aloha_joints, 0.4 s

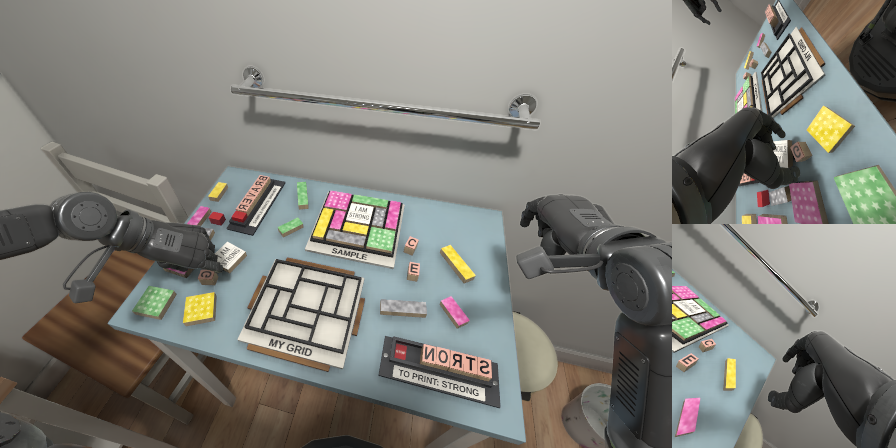R joints 26 16 -10 132 15 -93 12, 480 -178 191, 33 3 -94, 93 18 33, 34, tips 14 13 124, 15 80 125, 7 44 74, -10 40 66, -21 39 60. L joints 28 92 -49 113 111 -37 -79, 368 385 59, 28 14 -95, -23 97 7, 33, tips 15 -13 124, 15 -80 125, 6 -43 74, -10 -41 66, -21 -39 59. Torso joints 261. Base. Camera 102 24 588, 63 19 -75, 27 -96 -2
[0.491, 1.611, -0.861, 1.968, 1.936, -0.643, -1.378, 0.35, 0.015, -0.013, 0.124, 0.015, -0.080, 0.125, 0.006, -0.043, 0.074, -0.010, -0.041, 0.066, -0.021, -0.039, 0.059, 0.462, 0.280, -0.177, 2.300, 0.256, -1.628, 0.205, 0.35, 0.014, 0.013, 0.124, 0.015, 0.080, 0.125, 0.007, 0.044, 0.074, -0.010, 0.040, 0.066, -0.021, 0.039, 0.060, 0.261, 0.000, 0.000, 0.000]

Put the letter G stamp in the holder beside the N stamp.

[0.469, 1.572, -0.888, 1.902, 2.036, -0.613, -1.518, 0.30, 0.015, -0.015, 0.124, 0.015, -0.078, 0.125, 0.006, -0.043, 0.074, -0.010, -0.040, 0.066, -0.021, -0.039, 0.059, 0.462, 0.280, -0.177, 2.300, 0.255, -1.628, 0.205, 0.35, 0.014, 0.013, 0.124, 0.015, 0.080, 0.125, 0.007, 0.044, 0.074, -0.010, 0.040, 0.066, -0.021, 0.039, 0.060, 0.261, 0.000, 0.000, 0.000]
